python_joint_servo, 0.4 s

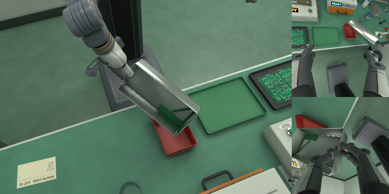R joints 5 98 144 16 -98 149, 611 -153 1066, 1 28 -96, -88 -45 -14, 0, tips 0 -10 146, 12 6 146, -12 6 145. L joints 14 116 26 25 -90 76, 560 187 1222, 49 -32 -81, -19 -95 26, 126, tips 0 75 145, 12 -74 147, -12 -74 147. Torso joints 715. Camera 1009 -219 1614, -48 15 -87, 34 94 -2
right.servo_j([0.092, 1.708, 0.144, 0.285, -1.716, 2.599])
right.gripper.move(0.000)
right.move_thumb(0.000, -0.010, 0.146)
right.move_index(0.012, 0.006, 0.146)
right.move_middle(-0.012, 0.006, 0.145)
left.servo_j([0.240, 2.027, 0.026, 0.442, -1.569, 1.319])
left.gripper.move(0.126)
left.move_thumb(0.000, 0.075, 0.145)
left.move_index(0.012, -0.074, 0.147)
left.move_middle(-0.012, -0.074, 0.147)
torso.move(0.715)

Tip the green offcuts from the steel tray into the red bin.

right.servo_j([0.073, 1.640, 0.106, 0.509, -1.597, 2.788])
right.move_thumb(0.000, 0.019, 0.129)
right.move_index(0.012, -0.009, 0.139)
right.move_middle(-0.012, -0.013, 0.135)
